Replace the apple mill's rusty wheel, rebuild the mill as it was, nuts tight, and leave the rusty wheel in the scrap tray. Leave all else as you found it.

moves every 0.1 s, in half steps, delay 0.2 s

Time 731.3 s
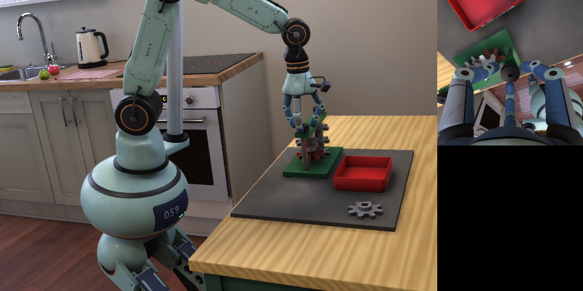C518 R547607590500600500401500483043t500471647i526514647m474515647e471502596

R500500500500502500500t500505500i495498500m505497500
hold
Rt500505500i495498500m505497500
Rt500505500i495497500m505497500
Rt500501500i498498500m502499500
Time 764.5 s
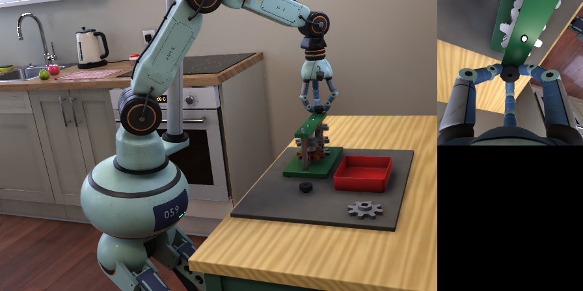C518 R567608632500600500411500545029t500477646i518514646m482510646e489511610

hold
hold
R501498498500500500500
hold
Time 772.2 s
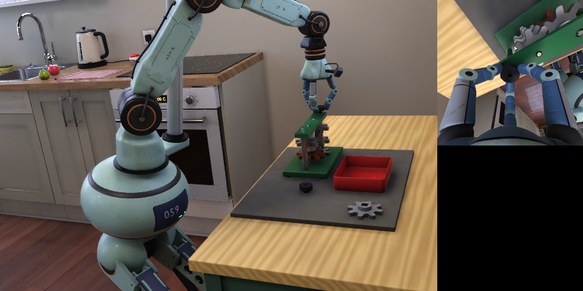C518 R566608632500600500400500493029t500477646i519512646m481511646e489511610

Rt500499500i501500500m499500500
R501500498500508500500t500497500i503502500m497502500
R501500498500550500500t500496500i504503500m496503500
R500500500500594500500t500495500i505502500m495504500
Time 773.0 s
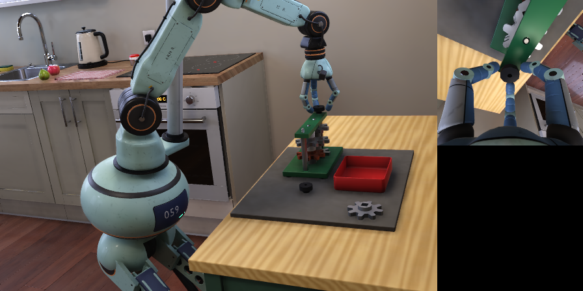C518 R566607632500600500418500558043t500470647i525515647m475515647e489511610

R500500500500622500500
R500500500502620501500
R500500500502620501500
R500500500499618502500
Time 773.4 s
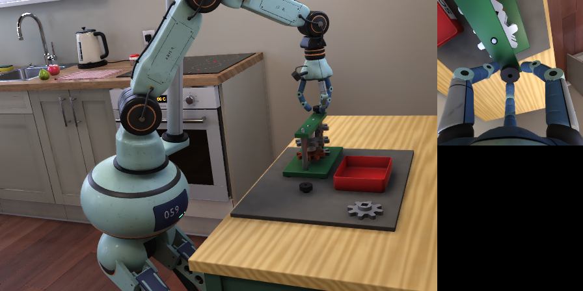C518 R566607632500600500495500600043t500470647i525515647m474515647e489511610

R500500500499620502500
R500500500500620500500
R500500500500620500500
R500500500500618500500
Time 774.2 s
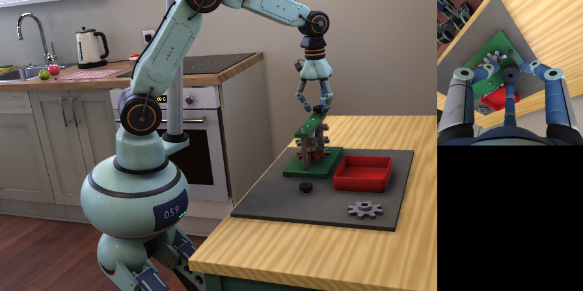C518 R566607632500600500599500483043t500470647i525515647m474515647e489511610

R500500500500620500500
R500500500500620500500
R500500500500620500500
R500500500500618500500
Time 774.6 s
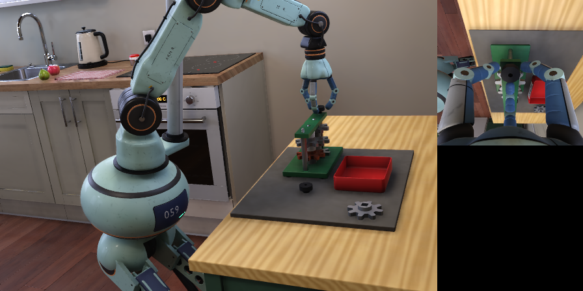C518 R566607632500600500548500413043t500470647i525515647m474515647e489511610

R500500500500620500500
R500500500500620500500
R500500500500622500500
R500500500500614500500
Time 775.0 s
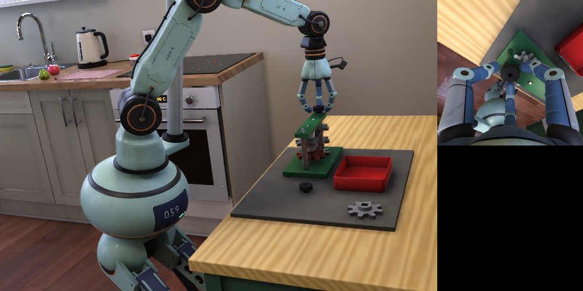C518 R566607632500600500463500407043t500470647i525515647m474515647e489511610

R500500500500570500500
R500500500500524500500
hold
R500500500500500500500
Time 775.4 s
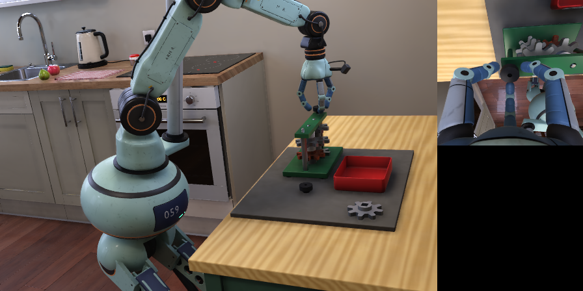C518 R566607632500600500414500449043t500470647i525515647m474515647e489511610

Rt500505500i496497500m505497500
R500500500500502500500
Rt500505500i495497500m505497500
Rt500505500i495498500m505497500
Rt500500499i495498500m505497500
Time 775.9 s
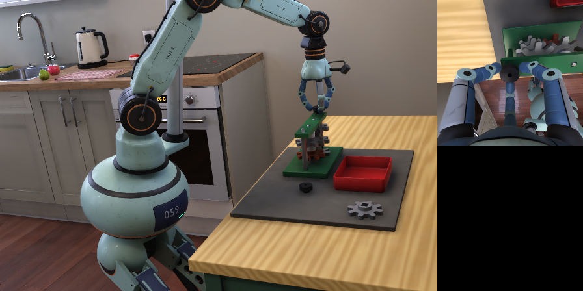C518 R566607632500600500413500450035t500474647i522513647m478512647e489511610

Rt500503499i497498499m504498498
R500502500500492500500t500508497i492495496m509495495
R500502500500452500500t500513495i487492493m514492492
R500500500500406500500t500513495i485491492m516491492
R500500500500384500500
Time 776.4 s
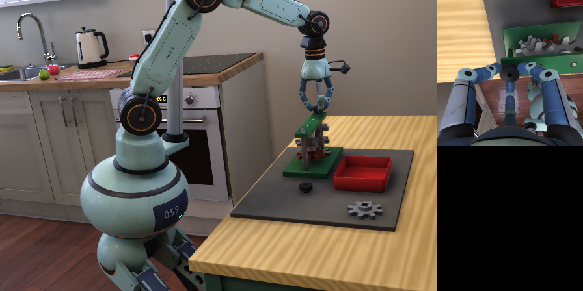C518 R566607632500600500414500448031t500475647i520511647m480511647e489511610

R500500500500380500500
R500498500500380500500
R499498502500380500500
R499500502501380498500
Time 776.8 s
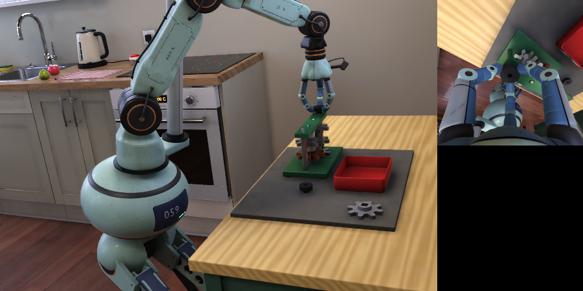C518 R567607632500600500476500403030t500476646i519511646m481511647e489511610

R498500499501380498500
R498498499500380500500
R500498500500380500500
R499500502500378500500
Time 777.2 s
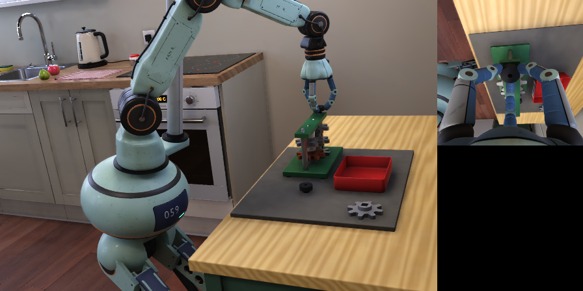C518 R567607632500600500561500421030t500477646i519511646m481512647e489511610

R497498501500380500500
R500498500500380500500m515489492
R500500500500380500500
R498500499500382500500
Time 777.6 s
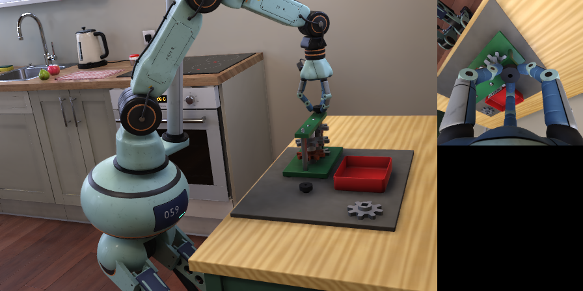C518 R566607632500600500600500498030t500477646i519512646m481512647e489511610

R498498499500380500500
R498498499500380500500
R500500500500380500500
R500500500500380500500
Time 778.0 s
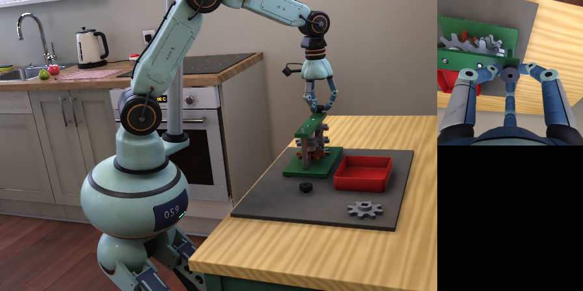C518 R567607632500600500564500577030t500477646i519512646m481512647e489511610

R498498499501380498500
R498498499501380498500
R500500500500380500500i487489492
R500500500500380500500
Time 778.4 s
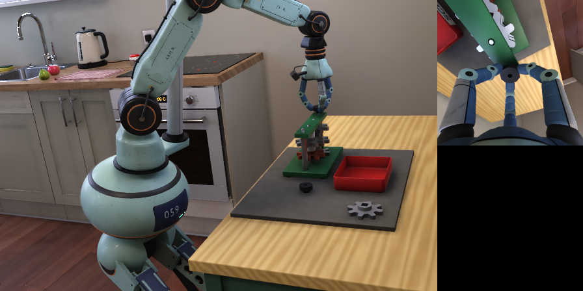C518 R566607632500600500480500598030t500477646i519512646m480511647e489511610

R500498500500380500500
R500498500500380500500
R500500500500388500500
R500500500501430498500
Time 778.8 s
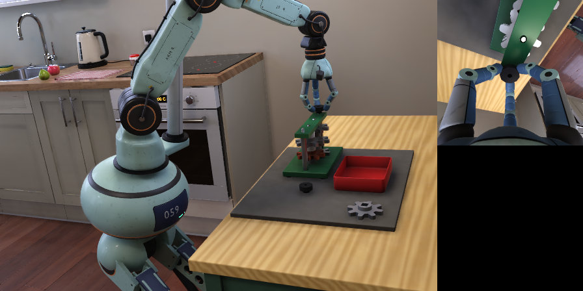C518 R566607632500600500411500546030t500476646i519511646m480511647e489511610

hold
R500498500500496500500t500510496i488492495m513491494
Rt500508497i491494496m510493495
Rt500507498i493495497m508494497
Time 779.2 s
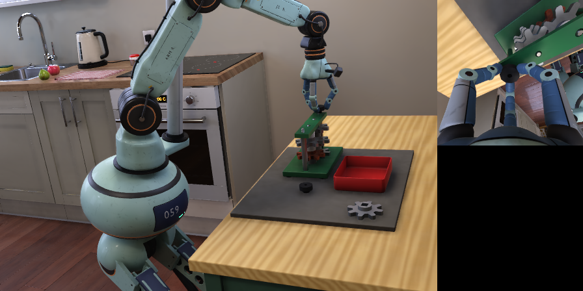C518 R566607632500600500400500493030t500476646i519511646m481511647e489511610

Rt500502499i497498499m503498499
R500500500500498500500t500499500i501500500m499500500
Rt500497500i502501500m497501500
R500500500500508500500t500496500i504502500m496502500
R500500500500550500500t500495499i505503499m495503499
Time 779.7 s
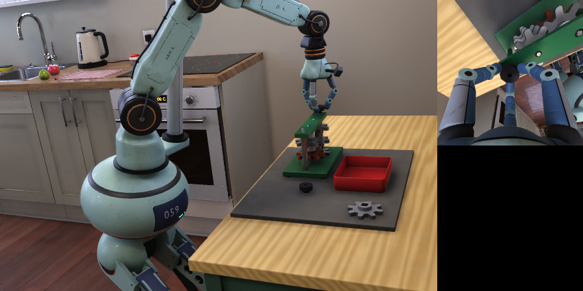C518 R566607632500600500400500492032t500475647i520511647m480512647e489511610

R500500500500594500500t500498500i504503500
R500500500499614502500
R500500500499620502500
R500500500500620500500
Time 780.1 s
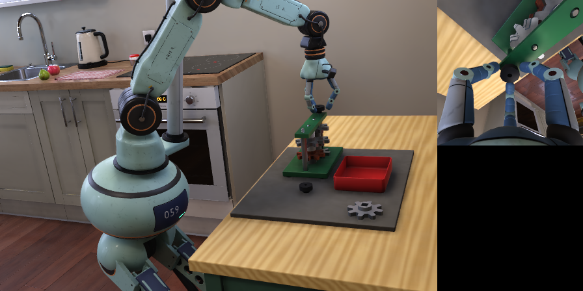C518 R566607632500600500404500528042t500470646i525514646m475514646e489511610

R500500500500618500500
R500500500500618500500
R500500500500620500500
R500500500500620500500
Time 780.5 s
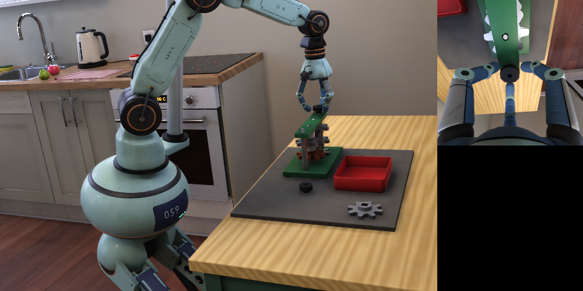C518 R566607632500600500462500592044t500471647i526515647m474515646e489511610

R500500500500620500500
R500500500502620501500
R500500500502620501500
R500500500499622502500
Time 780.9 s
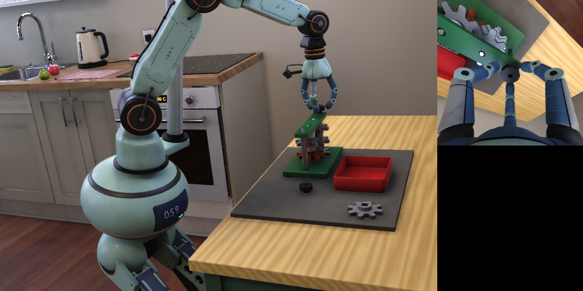C518 R566607632500600500548500588044t500471647i526515647m474515646e489511610

R500500500499620502500
R500500500500620500500
R500500500500620500500
R500500500500620500500
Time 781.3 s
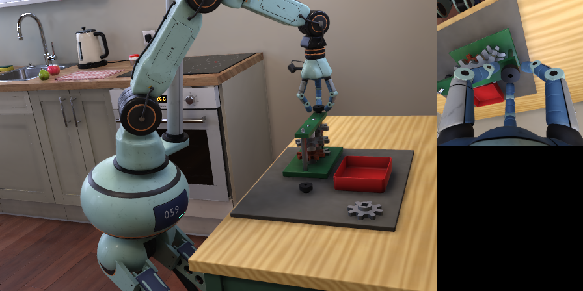C518 R566607632500600500599501516044t500471647i526515647m474515646e489511610

R500502500500620500500
R500500500500618500500
R500500500500620500500
R500500500500622500500
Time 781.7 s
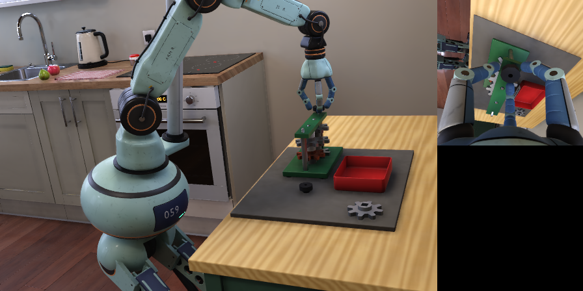C518 R566607632500600500574500433044t500471647i526515647m474515646e489511610

R500500500500620500500
R500500500500618500500
R500500500500620500500
R500500500500620500500
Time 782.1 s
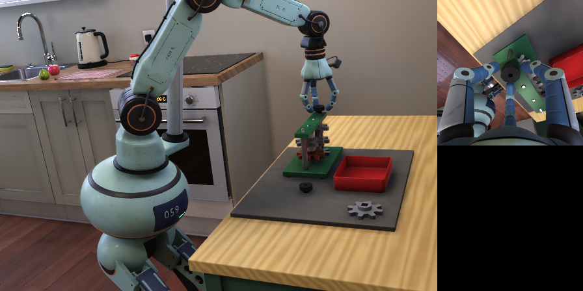C518 R566607632500600500494500400044t500471647i526515647m474515646e489511610

R500500500500612500500
R500500500500572500500
hold
hold
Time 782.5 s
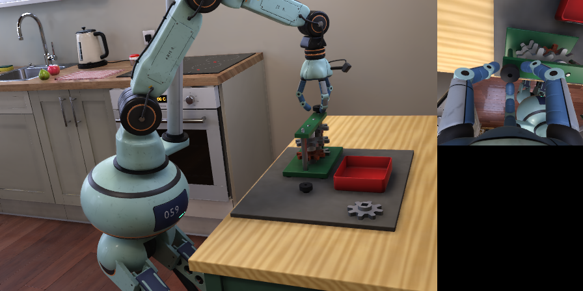C518 R566607632500600500419500441044t500471647i526515647m474515646e489511610

R500500500500500500500
hold
Rt500505500i496497500m503498500
R500500500500502500500
Rt500506500i496497500m503498501
Rt500505500i495498500m504498501
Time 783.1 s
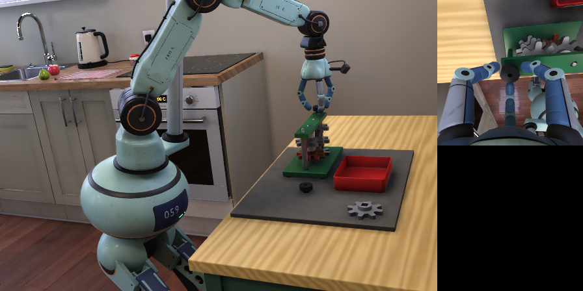C518 R566607632500600500413500450042t500472647i525514647m474515646e489511610

Rt500501500i495498500m504498500
Ri499500500m505497500
R498500499499492502500t500503499i498499499m502499499
R500500500500450500500t500509497i492496496m507496497
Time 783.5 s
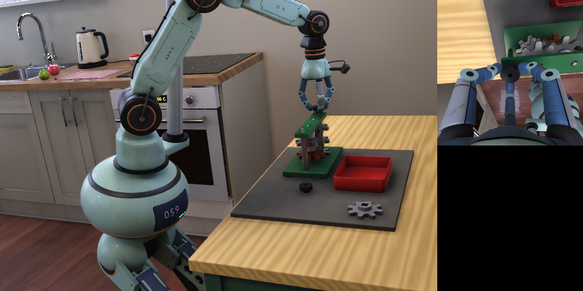C518 R567607632500600500413500451033t500476647i521512647m478512647e489511610

R500500500500406500500t500512495i488493494m511494494
R498500499500386500500i488492494m512494494
R500500500500382500500t500512495i487491494m513493494
R500498500500378500500t500513495i485491493m514493494
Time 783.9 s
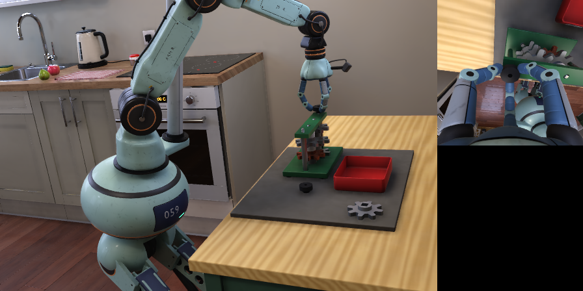C518 R567607632500600500436500423031t500477647i520512646m479511647e489511610

R500498500500380500500i484491493m515492493
R498498499500382500500t500513495
R498498499501380498500
R500498500500380500500
